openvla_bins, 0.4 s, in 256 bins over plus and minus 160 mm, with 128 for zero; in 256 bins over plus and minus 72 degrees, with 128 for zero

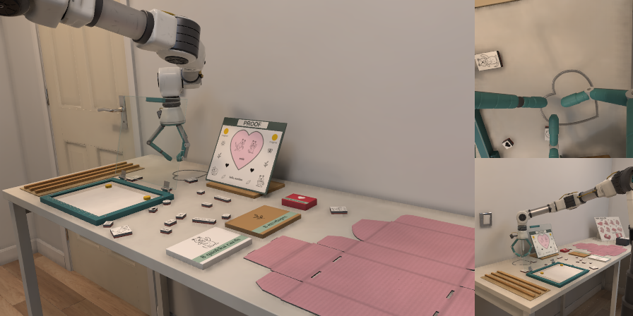R -207 28 1462, 4 97 23, 99 -8 15, 24, tips 0 -18 167, 16 9 167, -16 9 168. Base. Camera 394, -4 -97 -23

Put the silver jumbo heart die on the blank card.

129 140 132 128 128 128 34 128 128 128 128 128 128 128 128 128 128 128 128
